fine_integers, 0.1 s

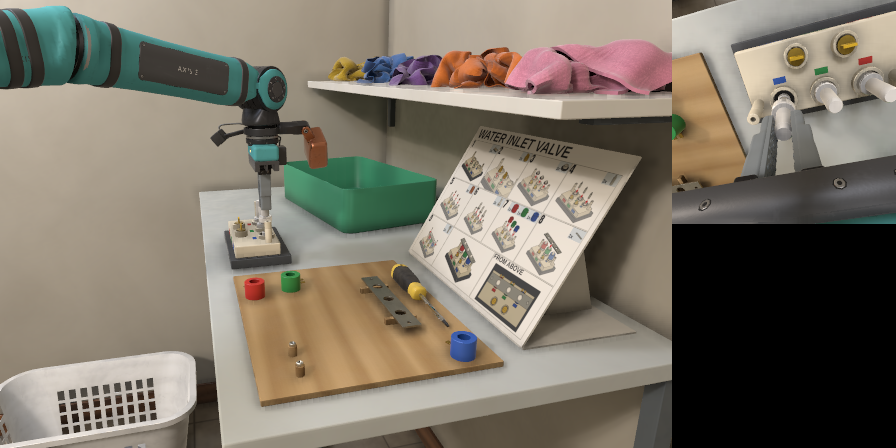R 779 254 121, 0 0 -100, 32 95 0, 15. Camera 323 -680 376, 54 80 -28, 83 -56 -1
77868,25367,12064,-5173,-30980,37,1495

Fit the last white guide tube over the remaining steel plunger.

77887,25384,11913,-5174,-30994,13,0
